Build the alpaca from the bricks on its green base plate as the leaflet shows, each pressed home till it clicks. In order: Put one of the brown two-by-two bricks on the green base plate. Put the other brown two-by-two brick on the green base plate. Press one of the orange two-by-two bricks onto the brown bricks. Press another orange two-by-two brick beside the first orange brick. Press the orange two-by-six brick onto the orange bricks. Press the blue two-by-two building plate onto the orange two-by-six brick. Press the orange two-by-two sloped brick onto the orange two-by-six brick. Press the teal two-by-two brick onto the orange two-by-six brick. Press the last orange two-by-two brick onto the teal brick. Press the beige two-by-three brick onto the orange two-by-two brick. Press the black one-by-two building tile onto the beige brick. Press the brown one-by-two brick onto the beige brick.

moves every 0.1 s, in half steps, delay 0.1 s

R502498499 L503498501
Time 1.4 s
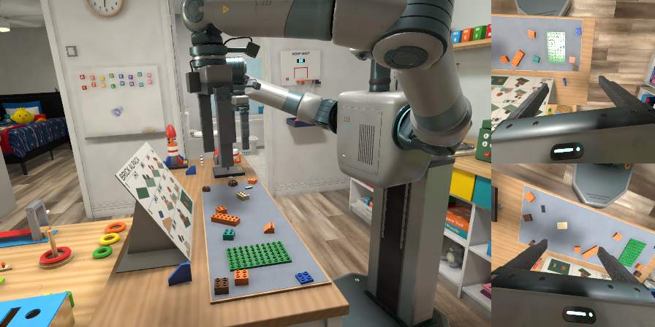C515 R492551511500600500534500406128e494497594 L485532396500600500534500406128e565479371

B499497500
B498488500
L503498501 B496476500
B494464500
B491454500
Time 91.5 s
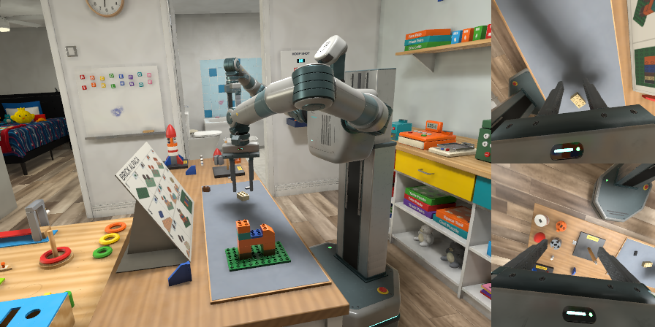C515 R484541656500600500534500406128e524513720 L494593507500600499400500495049e544501440

L502530588501434502500e443498568
L502526563502444499500e458506550
L501524540502452499500
L503516520502470499500
hold
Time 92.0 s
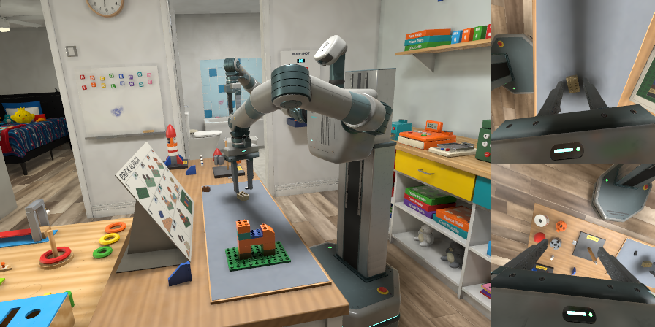C515 R484541656500600500534500406128e524513720 L494599523500600500412500452049e532500453

L503500501501496502500
hold
hold
hold
L502514499500502500500
L501530497500504500500
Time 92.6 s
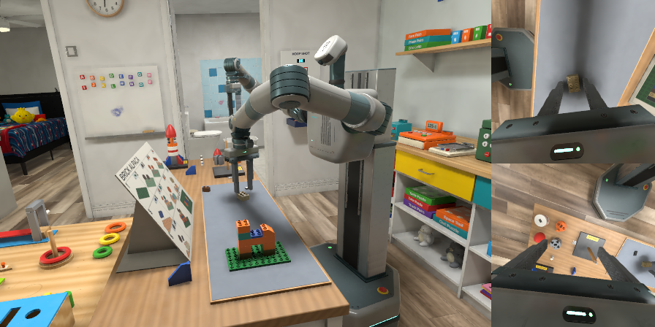C515 R485541656500600500534500406128e524513720 L494600524500600500414499449049e531500454

L501538497
L501532497
L502520499
L502510499
L502502499
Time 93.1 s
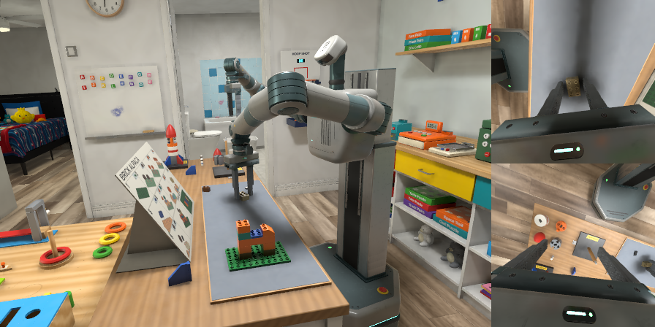C515 R484541656500600500534500406128e524513720 L494606524500600500413500450049e530505455

hold
L502498499500500500460
L502498499500500500460
L502498499500500500465
hold
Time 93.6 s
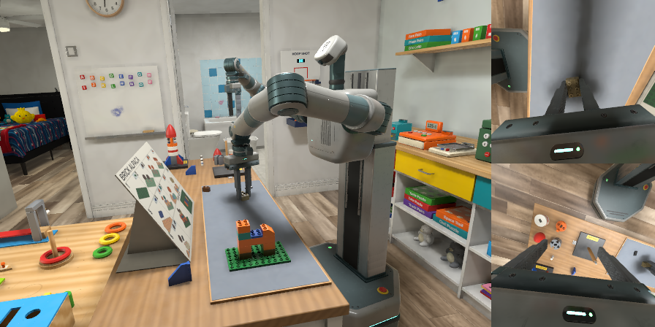C515 R485541656500600500534500406128e524513720 L494607524500600500413500450030e529505455

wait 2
L503476495500494500500
L502452487500486500500e518470490
L502426457500476500500e540456468
L504418425502468499500e561452448
L504426385502462499500
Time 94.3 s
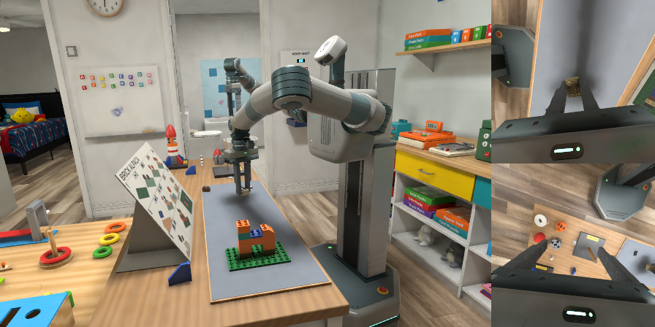C515 R484541656500600500534500406128e524513720 L494599520500600499418499443030e532501453

L503444358500456500500
L502460343500452500500e595492413
L503466339498450501500e594496422
L503468339498448501500e591498432
L503468339497448499500e587502439
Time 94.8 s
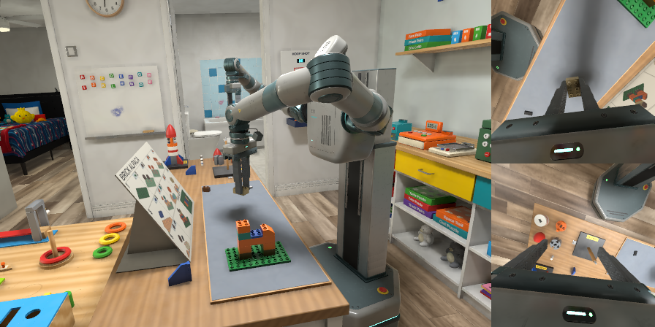C515 R485541656500600500534500406128e524513720 L494588493500600501439501421030e552496435

L503468339499446498500e582506447
L502468337500446500500e575510454
L502468337498446501500e568508463
L503468339498448501500e558506470
L503470345497452499500
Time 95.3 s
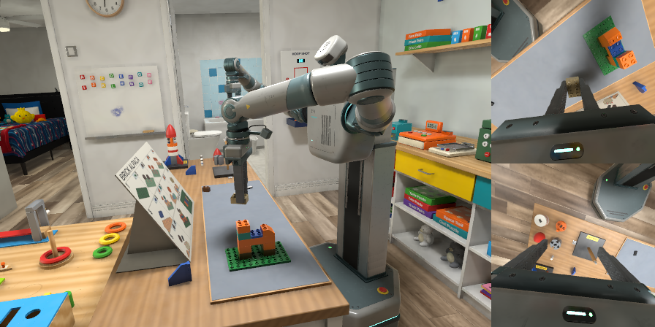C515 R485541656500600500534500406128e524513720 L494581454500600501479501402030e571497423

L502474356498454501500
L502480373498458501500
L503490396498464501500e514508491
L503502427498472501500
L502514455498480501500
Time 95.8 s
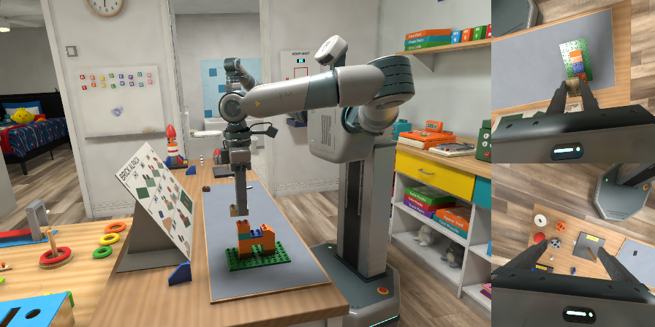C515 R485541656500600500534500406128e524513720 L495577427500600501509501400030e579500418

L502514480
hold
hold
hold
L502502499
L504506499e495512497
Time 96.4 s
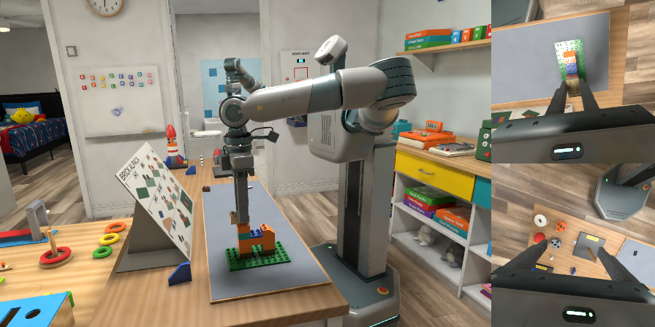C515 R485541656500600500534500406128e524513720 L495579422500600500518500402030e580501418

L504508501e499516496
L505506503e498520494
L501500504e495514497
L501500504
L499500503
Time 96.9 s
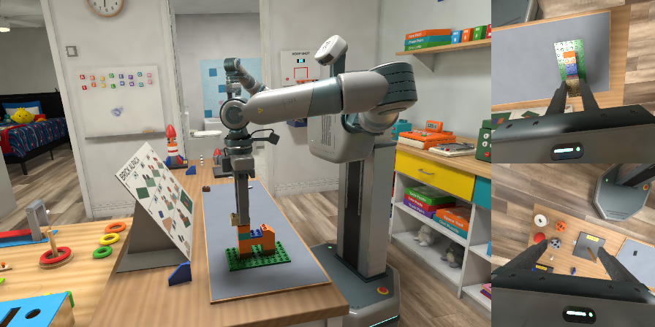C515 R485541656500600500534500406128e524513720 L495580422500600500518500402030e580503417

L499500498
hold
L503500497
L503504497
L504508499
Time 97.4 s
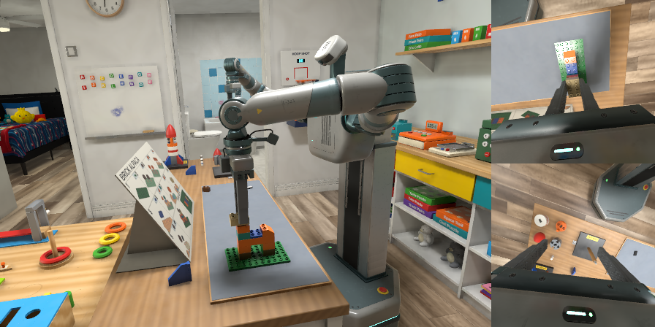C515 R485541656500600500534500406128e524513720 L495580422500600500518500402030e580504417

L504514499
L504518499
hold
hold
hold
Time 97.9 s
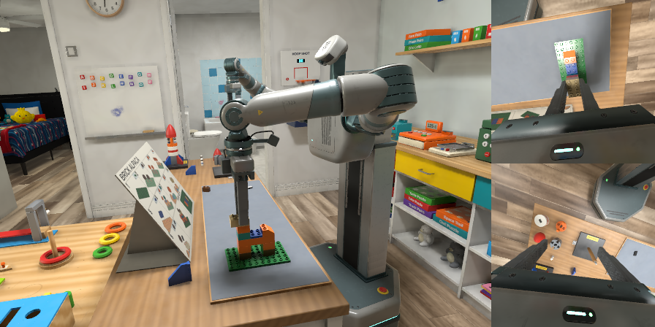C515 R485541656500600500534500406128e524513720 L495581422499600500518500402030e580504417

L504506499
L502502499
L503500501
L503500501499500498519
hold
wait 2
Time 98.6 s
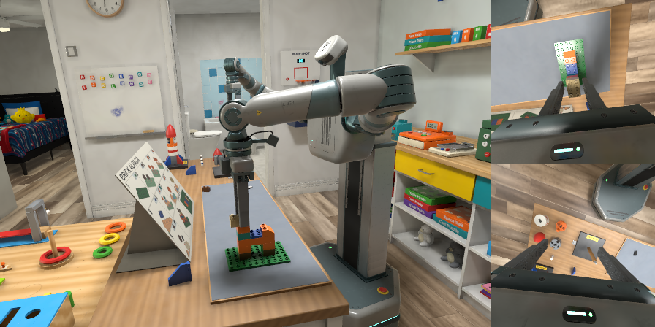C515 R485541656500600500534500406128e524513720 L495581422500600500518500402049e579504417

hold
hold
L502476499
L503452501
L501422516501504502500
L503414539501508502500e498460513
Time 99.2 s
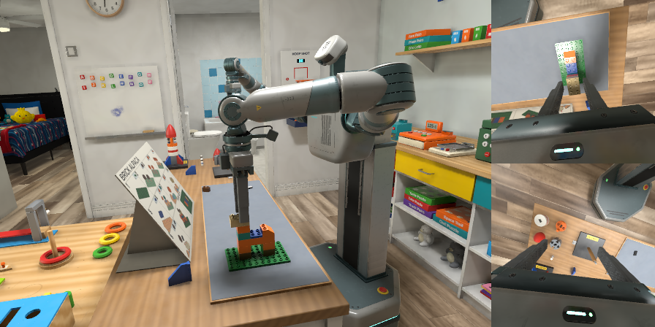C515 R485541656500600500534500406128e524513720 L495578422500600500518500402049e580503417

L504440581500514500500e493460517
L506478620500520500500
L508514645499526498500
L507530654500530500500e460492520
L509536653502534499500e449492525
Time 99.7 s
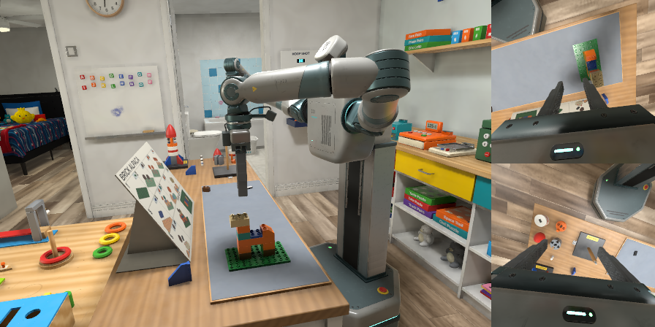C515 R485541656500600500534500406128e524513720 L495569443500600499505499400049e578497420

L508538656502538499500e441492530
L508538656502540499500e432494535
L508540656502540499500e423498541
L507540654502542499500e419498548
L509540653502542499500e413500556
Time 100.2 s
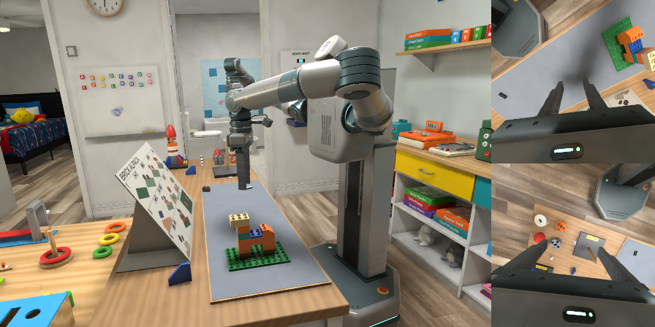C515 R485541656500600500534500406128e524513720 L496578477500600499476499403049e566494427

L509538653503544501500e410502564
L509536653503544501500e406506572
L509536653503544501500e403506583
L507538654502544499500
L507538654502542499500
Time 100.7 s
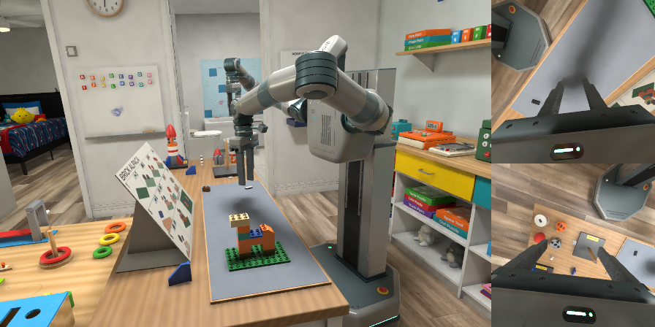C515 R485541656500600500534500406128e524513720 L498586510500600499446499416049e546494441

L507538652502540499500
L508536643503538501500e416522608
L508534632503536501500e428518606
L508530613503534501500e441522594
L508528592502532499500e453524579
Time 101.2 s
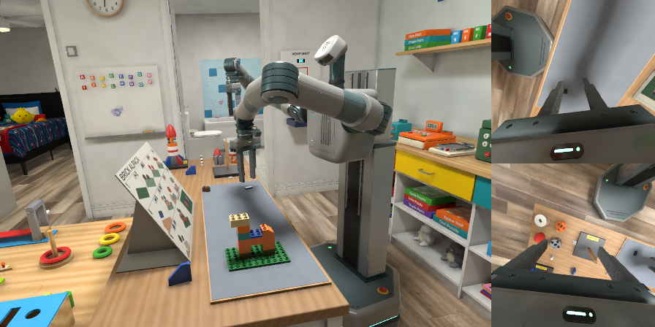C515 R484541656500600500534500406128e524513720 L498594542500600499424500435049e526497464

L505526566503528501500e465528558
L504524543501524502500
L501516523
hold
hold
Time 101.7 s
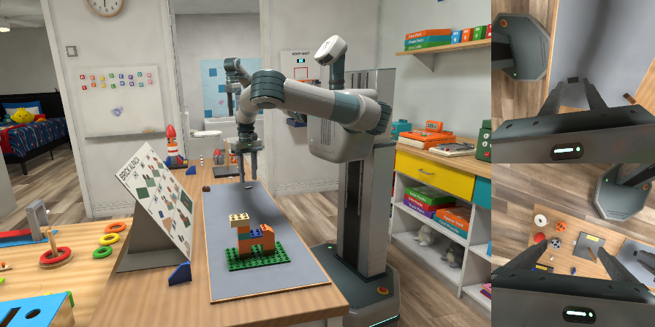C515 R484541656500600500534500406128e523513720 L499600554500600500413500450049e519502477

hold
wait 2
L504516499500504500500
L504534499500508500500
L504544499
L502540499
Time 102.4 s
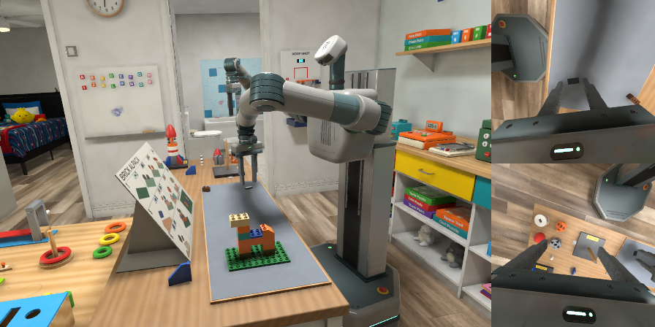C515 R485541656500600500534500406128e524513720 L499602554500600500413500452049e518504477

L502528499
L502516499
hold
hold
hold
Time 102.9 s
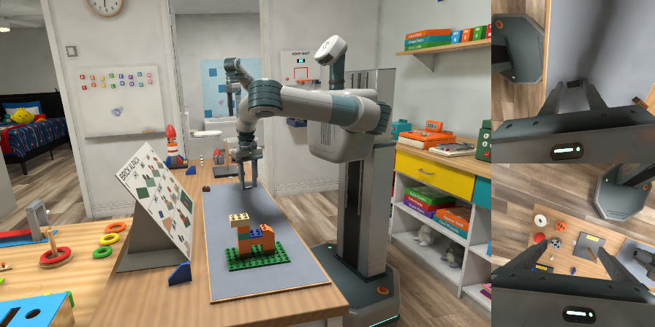C515 R485541656500600500534500406128e524513720 L499608554500600500412500453049e516508478

L502498499500500500460
L502498499500500500460
L502498499500500500460
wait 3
L503476495500496500500
L501452485500490500500
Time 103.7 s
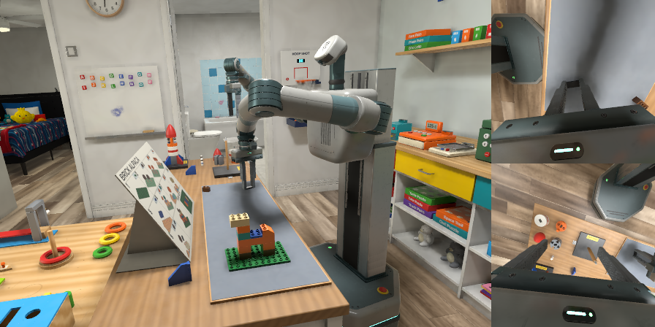C515 R484541656500600500534500406128e524513720 L499608554500600500412500453031e516508478

L497426454500482500500e533450453
L496418419500474500500e549446427
L494426380502470499500e567454397
L492444355500466500500e577470384
L490460339500464500500e585484381
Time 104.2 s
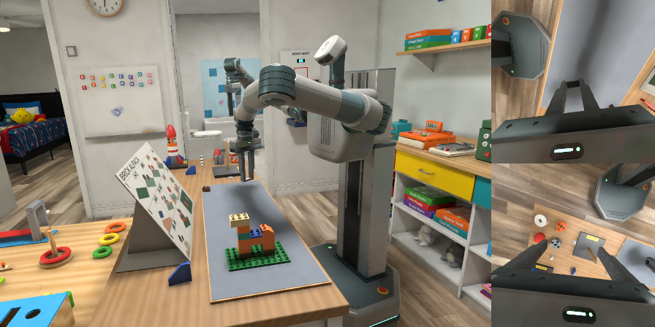C515 R485541656500600500534500406128e524513720 L498594539500600500421500439031e524499466

L490468337500460500500e589492388
L490468337500458500500e592494396
L490470337497456499500e591498406
L489468335497456499500e588500418
L489470335497454499500e587502427
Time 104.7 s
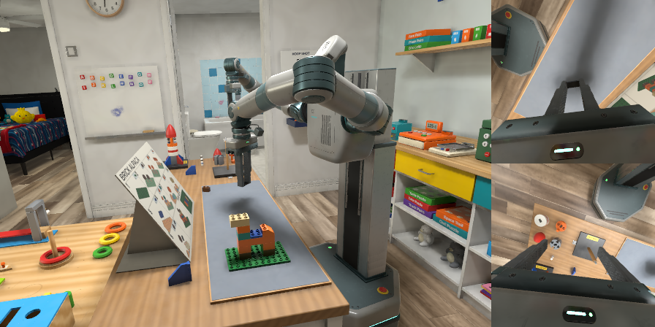C515 R485541656500600500534500406128e524513720 L495587504500600501443501418031e544496441

L489468335498454501500e585506433
L489468335498454501500e580508442
L489468335498456501500e572510451
L489470335498456501500e563508460
L489470335498458501500e556510466
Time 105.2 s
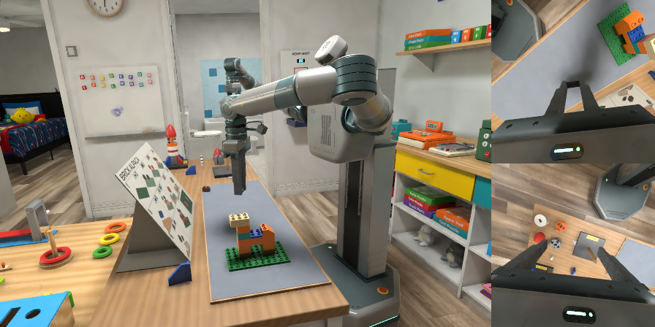C515 R485541656500600500534500406128e524513720 L492580468500600501474501404031e563498426

L489470335498458501500e544508475
L489470341498462501500e532512481
L488474352498464501500e520508489
L491480372498468501500e508510493
L492490393498470501500e499508498
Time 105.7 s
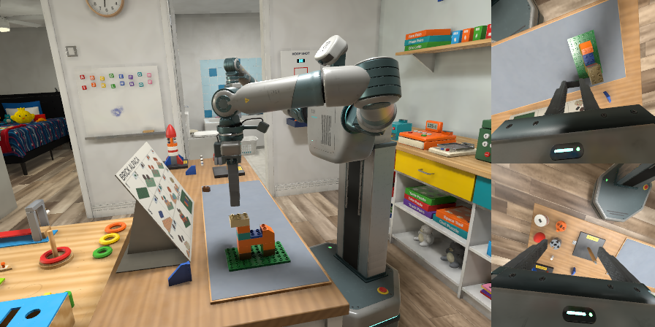C515 R485541656500600500534500406128e524513720 L490574434500600501503501400031e574500420

L496502425498478501500
L497514453498484501500
L499514479
L499508492498496501500
hold
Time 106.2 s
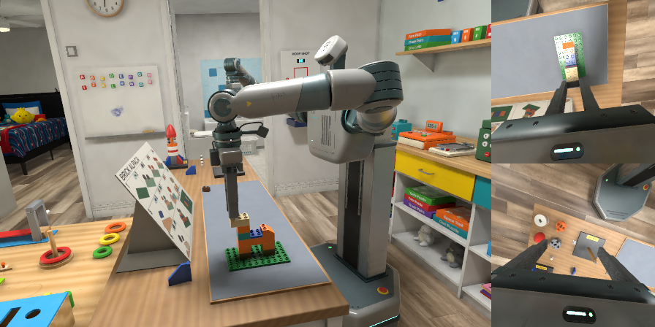C515 R485541656500600500534500406128e524513720 L489576421500600501517501401031e574502420

hold
hold
hold
L503502501
L503506501
L504506501
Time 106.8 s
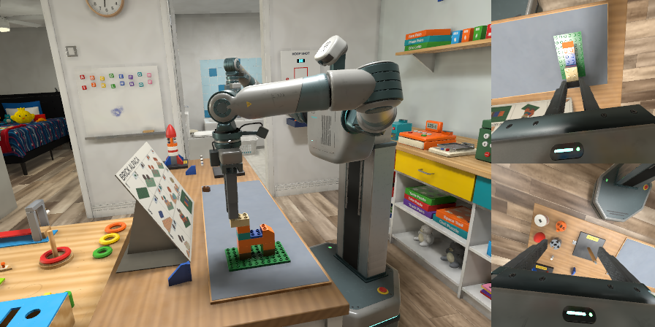C515 R485541656500600500534500406128e524513720 L489576421500600500517500402031e574502420

L504504501
L503502503
L499500504
L498500501
L497500499
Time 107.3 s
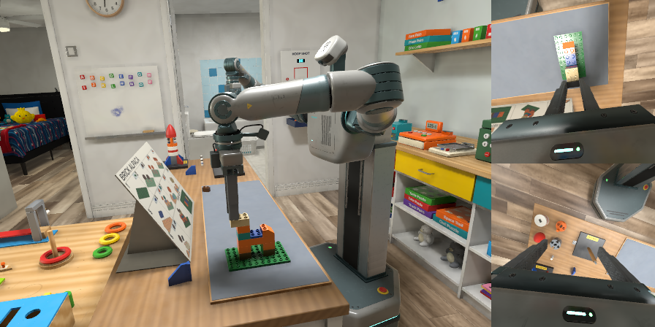C515 R485541656500600500534500406128e524513720 L489577421500600500517500402031e574503419

L501500496
L503502497
L506508498
L504512499
L504514501
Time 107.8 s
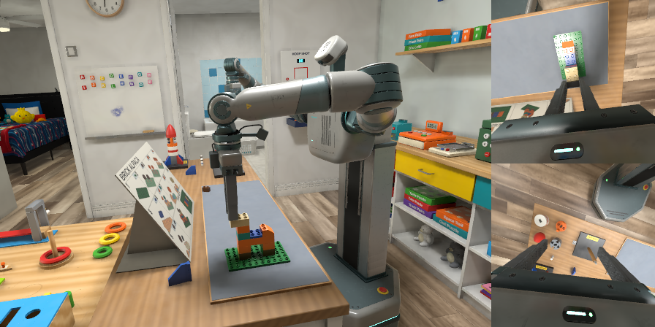C515 R485541656500600500534500406128e524513720 L489577421500600500517500402031e574503419

hold
hold
L503502501
L503500501500500500519
hold
hold
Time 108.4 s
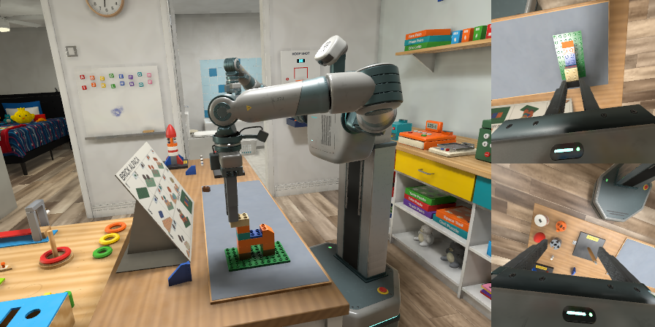C515 R485541656500600500534500406128e524513720 L489578421500600500517500402033e574503419

L502498499
hold
hold
L503474501
L499454511500498500500
L489450548500492500500e483468518
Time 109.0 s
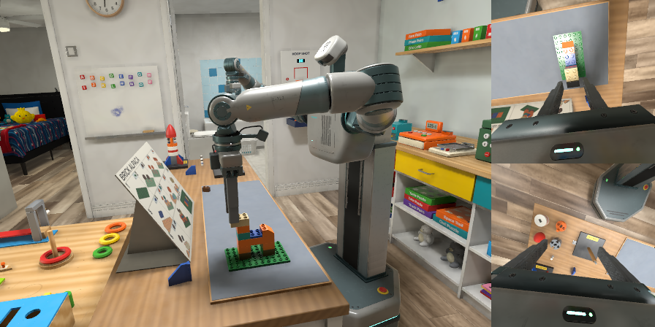C515 R485541656500600500534500406128e524513720 L489577421500600500517500402050e574503419

L476468592500486500500e463468527
L465496630500480500500e446472535
L461516648500476500500e434482541
L462528656502472499500e425486548
L462532658502470499500e419490554
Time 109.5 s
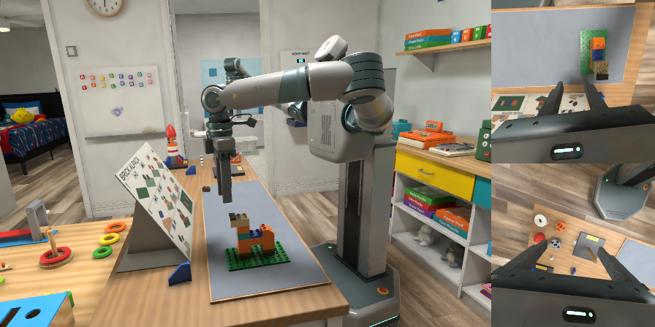C515 R485541656500600500534500406128e524513720 L482573443500600499530499405050e567497425

L462534658502468499500e413490563
L460534657503466501500e411494568
L460534657503464501500e412494576
L460534657501464502500e410498583
L462534656501464502500e408500592
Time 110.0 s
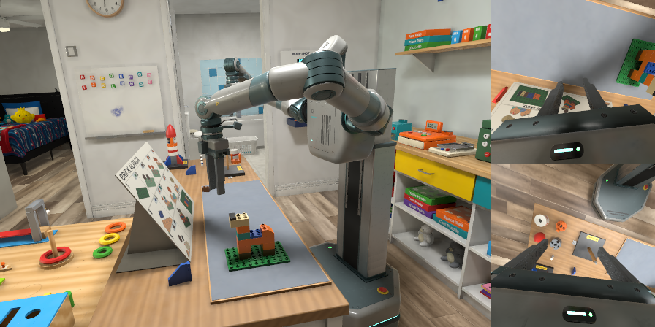C515 R484541656500600500534500406128e524513720 L473581478500600500553500415050e549494438

L462534656501464502500e411504599
L462532656503462501500e413508607
L460532657503462501500e416512615
L459532655503464501500e420518620
L459534655501466502500e426522626
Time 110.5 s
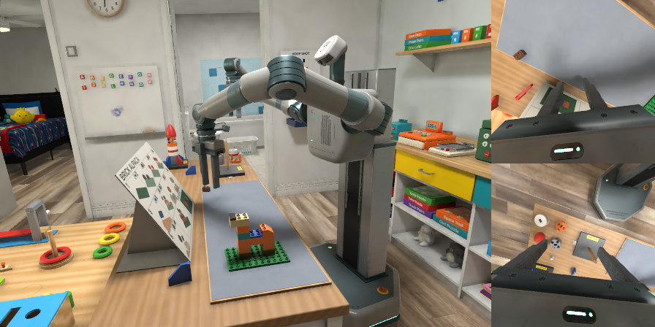C515 R484541656500600500534500406128e524513720 L464589512500600500574499433050e530494460

L463532649501468502500e434528625
L465530640501468502500e443530625
L470528620503470501500e454532608
L474528599503472501500
L484526571501476502500
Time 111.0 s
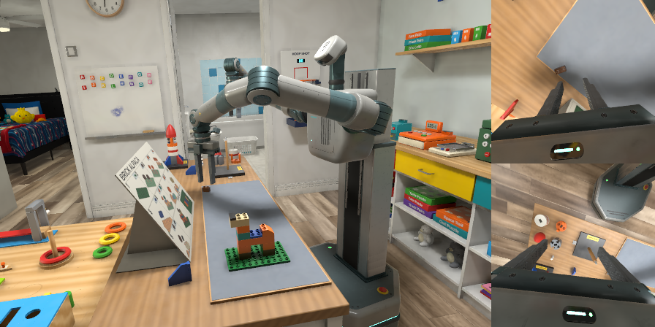C515 R484541656500600500534500406128e524513720 L455596543501600500588499453050e516499487

L489524548501480502500
L496514525
hold
hold
hold
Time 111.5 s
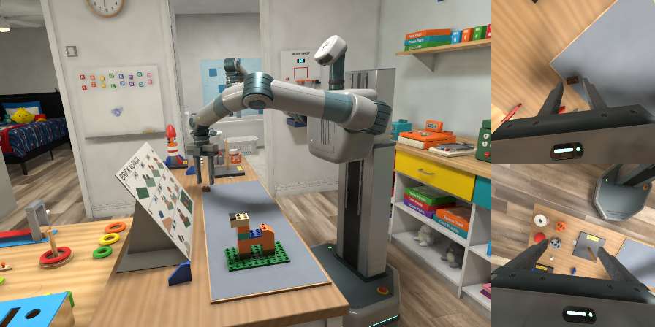C515 R484541656500600500534500406128e523513720 L453600551500600500593500463050e512503497

hold
hold
L503514501500494500500
L501530502500490500500
L501538502500490500500
L501530502
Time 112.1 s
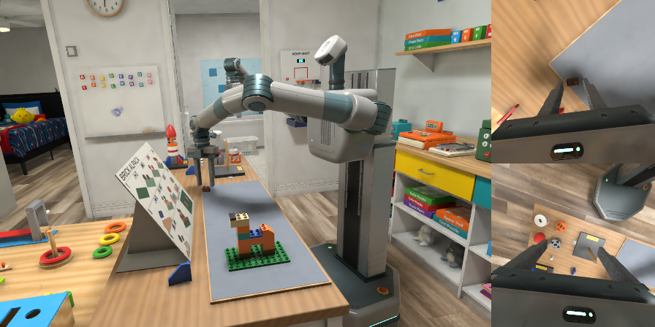C515 R485541656500600500534500406128e524513720 L453603551500600500594500466050e512505497

L502518499
L504510499
hold
hold
hold
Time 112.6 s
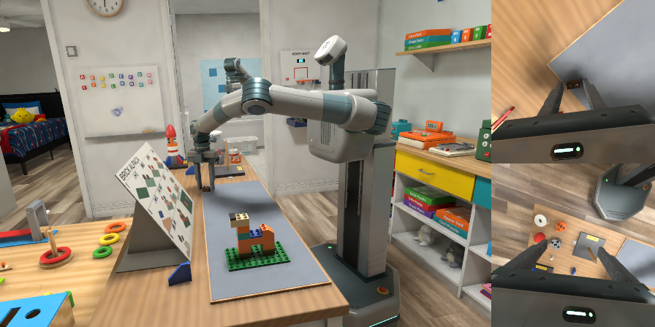C515 R485541656500600500534500406128e524513720 L453607551500600500595500468050e511508497

L502498499500500500460
L502498499500500500460
L502498499500500500460
L502498499500500500490
L504498499500500500490
L504498499500500500490
hold
L502498499
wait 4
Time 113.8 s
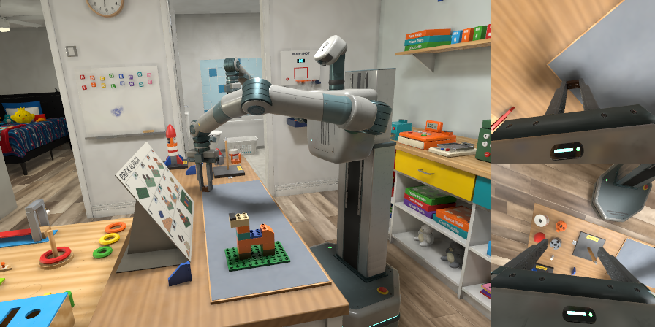C515 R484541656500600500534500406128e524513720 L453607551500600500595500468030e511508498

L503476497501504502500e503486501
L505454490501508502500e508472493
L513428464501514502500e518454466
L526422432500518500500e528450438
L535428398500522500500e538452407
L544444373501526497500e547460389
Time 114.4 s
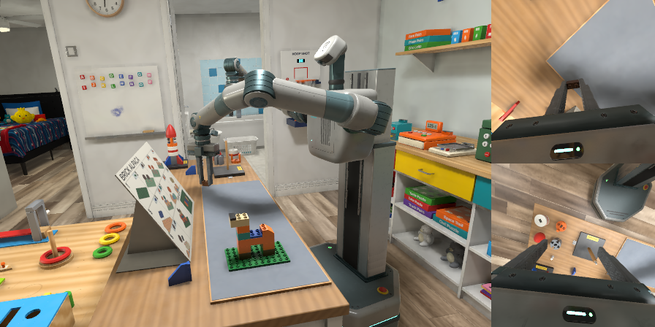C515 R484541656500600500534500406128e524513720 L454597547499600500592501461030e514500492

L550460359499528498500
L552468354499530498500
L552470354499532498500
L552470354499532498500e571492385
L552472354499534498500e576492392
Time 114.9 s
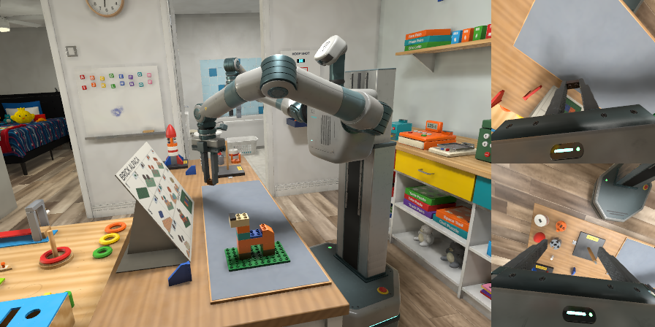C515 R485541656500600500534500406128e524513720 L464588517499600500582501442030e527493465

L552472352498534501500e580496397
L552472352498536501500e583500403
L552472352500536500500e585508408
L552470354499536498500e586510416
L550470354499534498500e586514423
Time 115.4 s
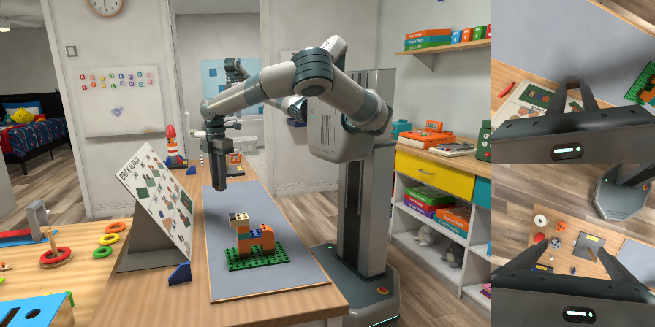C515 R485541656500600500534500406128e524513720 L475582486499600500564501423030e546492442

L550472354497534499500e586516429
L552472352498534501500e586516435
L552472352498532501500e584518442
L550470354500530500500e580518450
L549474361499528498500e568520458
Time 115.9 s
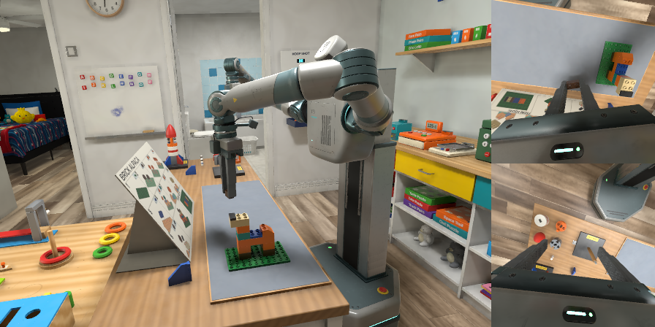C515 R485541656500600500534500406128e524513720 L486576454499600500542501409030e566495426

L545478371497528499500e558520466
L539484390497526499500e549514475
L533492409498522501500
L523504437498516501500
L515514463498512501500
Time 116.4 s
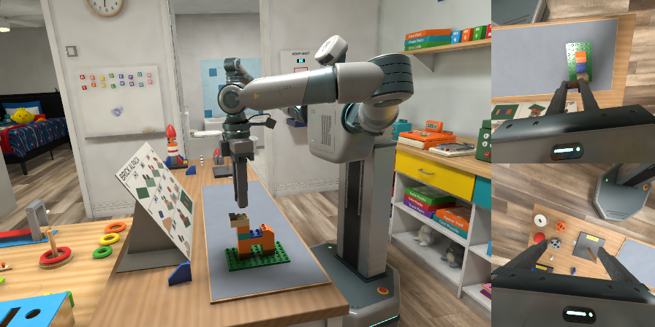C515 R485541656500600500534500406128e524513720 L495572427500600501523501403030e580499418

L507516483
hold
hold
L503498501
hold
hold
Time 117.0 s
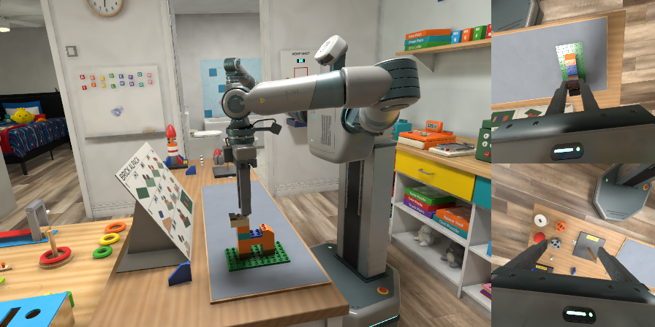C515 R485541656500600500534500406128e524513720 L497574422500600500518500402030e582501417

L502502499
L501506497
L499506498
L498504501
L499502504
L504500505
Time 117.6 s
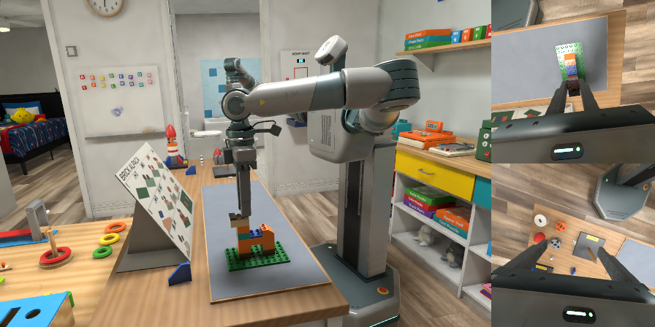C515 R485541656500600500534500406128e524513720 L497575422500600500518500402030e582502417

hold
L506500500
L505502496
L503502495
L501508496
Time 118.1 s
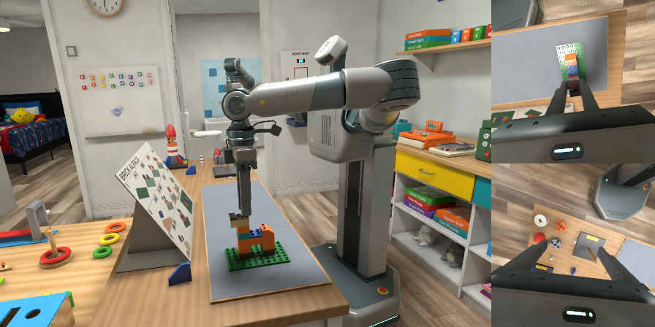C515 R485541656500600500534500406128e524513720 L497575423500600500517500402030e582502417

L501512497
L502514499
hold
hold
L502502499
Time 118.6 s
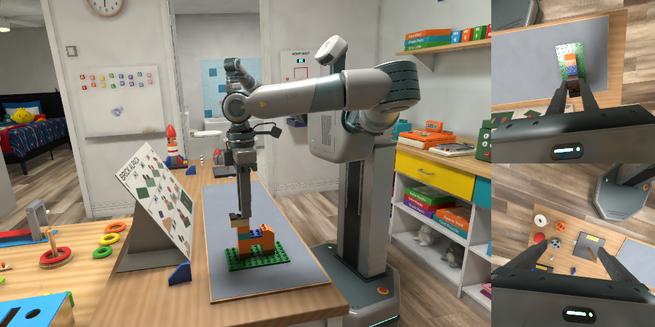C515 R485541656500600500534500406128e524513720 L497577422500600500518500402030e582502417

L503500501500500500519
hold
hold
hold
hold
